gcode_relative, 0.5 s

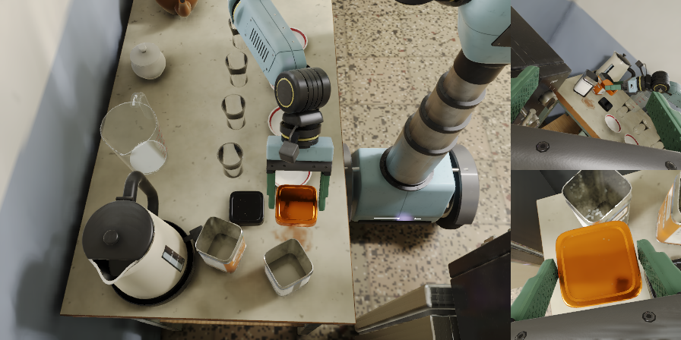R 404 -453 1033, 63 -1 -77, -3 -100 -1, 81. L 364 79 1233, 47 -88 -7, -80 -45 40, 110. Camera 667 -494 1711, -43 -5 -90, -3 100 -4

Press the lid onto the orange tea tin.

T1 G91 G1 X28.1 Y-96.6 Z12.4 A0.2 B-0.2 C-16.0 S70.6
